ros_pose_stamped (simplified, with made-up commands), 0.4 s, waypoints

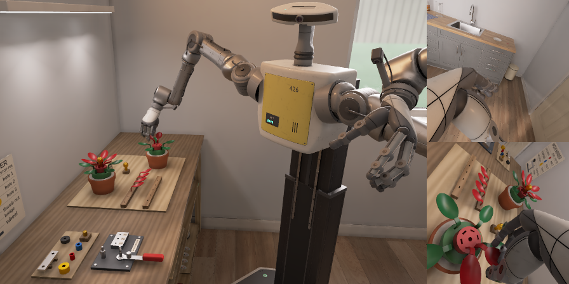R 260 -780 169, -1 -28 -96, 89 44 -14, 20, tips 14 26 135, 25 77 136, 6 49 125, -12 66 133. L 457 450 548, 68 -37 -63, -37 -92 13, 104, tips 9 10 133, 25 -112 135, 6 -113 135, -11 -113 131. Base. Camera 986 729 785, -56 -74 -37, -80 60 2
right_pose: {position: {x: 0.2596, y: -0.7802, z: 0.1695}, orientation: {x: 0.514, y: 0.846, z: -0.123, w: 0.067}}
right_gripper: {position: 0.0204}
right_thumb: {thumb_x: 0.0145, thumb_y: 0.0264, thumb_z: 0.1352}
right_index: {index_x: 0.0252, index_y: 0.0773, index_z: 0.1360}
right_middle: {middle_x: 0.0058, middle_y: 0.0488, middle_z: 0.1253}
right_ring: {ring_x: -0.0117, ring_y: 0.0664, ring_z: 0.1327}
left_pose: {position: {x: 0.4567, y: 0.4501, z: 0.5476}, orientation: {x: 0.892, y: -0.146, z: 0.405, w: 0.140}}
left_gripper: {position: 0.1037}
left_thumb: {thumb_x: 0.0088, thumb_y: 0.0099, thumb_z: 0.1331}
left_index: {index_x: 0.0249, index_y: -0.1125, index_z: 0.1348}
left_middle: {middle_x: 0.0065, middle_y: -0.1125, middle_z: 0.1353}
left_ring: {ring_x: -0.0114, ring_y: -0.1133, ring_z: 0.1313}
base: {forward: 0.0000, left: 0.0000, turn_left: 0.000}

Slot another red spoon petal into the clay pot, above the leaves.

right_pose: {position: {x: 0.2596, y: -0.7802, z: 0.1695}, orientation: {x: 0.514, y: 0.846, z: -0.123, w: 0.066}}
right_gripper: {position: 0.0249}
right_thumb: {thumb_x: 0.0135, thumb_y: 0.0210, thumb_z: 0.1349}
right_middle: {middle_x: 0.0058, middle_y: 0.0494, middle_z: 0.1253}
right_ring: {ring_x: -0.0117, ring_y: 0.0697, ring_z: 0.1326}
left_pose: {position: {x: 0.4565, y: 0.4501, z: 0.5476}, orientation: {x: 0.892, y: -0.146, z: 0.405, w: 0.140}}
base: {forward: -0.0001, left: 0.0001, turn_left: 0.000}
